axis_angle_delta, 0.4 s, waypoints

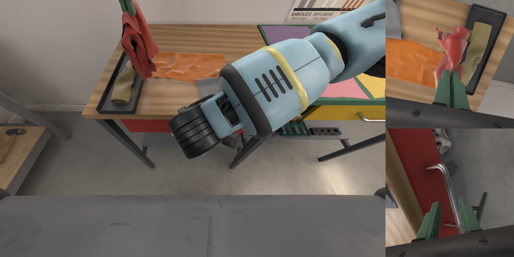R 432 -5 740, 45 -1 -89, -89 2 -45, 30. L 627 149 996, 0 1 -100, 0 100 1, 3. Base. Head 0 60. Camera 230 0 1123, 50 0 -87, 0 -100 0

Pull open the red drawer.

right position: 2.1 0.0 -4.9; rotation: -0.10 -0.99 0.13 3.4
left position: 0.0 0.0 0.0; rotation: 0.25 -0.34 0.91 0.1; gripper: 0.0
base: 0.0 0.0 0.0
head: 0.0 -0.1
